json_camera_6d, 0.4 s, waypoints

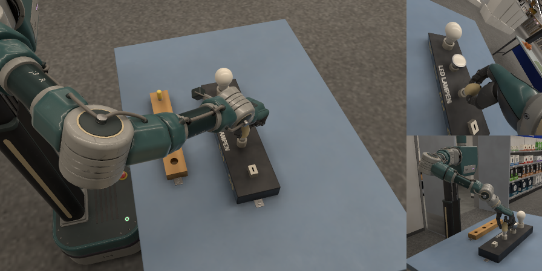R 110 -20 944, 2 59 81, 53 -69 49, 26, tips 15 24 124, 24 65 126, 6 65 125, -10 42 56, -22 42 51. Base. Camera 874, -2 -59 -81
{"arm": {"position": [0.110, -0.020, 0.944], "rotation": [-0.845, -0.420, 0.331, 0.534, -0.688, 0.491], "gripper": 0.026, "thumb": [0.015, 0.024, 0.124], "index": [0.024, 0.065, 0.126], "middle": [0.006, 0.065, 0.125], "ring": [-0.010, 0.042, 0.056], "little": [-0.022, 0.042, 0.051]}, "base": [0.000, 0.000, 0.000]}

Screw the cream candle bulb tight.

{"arm": {"position": [0.110, -0.019, 0.944], "rotation": [-0.585, -0.647, 0.489, 0.811, -0.482, 0.331], "gripper": 0.011, "thumb": [0.018, 0.043, 0.119], "index": [0.022, 0.054, 0.123], "middle": [0.006, 0.058, 0.122], "ring": [-0.010, 0.044, 0.055], "little": [-0.021, 0.041, 0.052]}, "base": [0.000, 0.000, 0.000]}
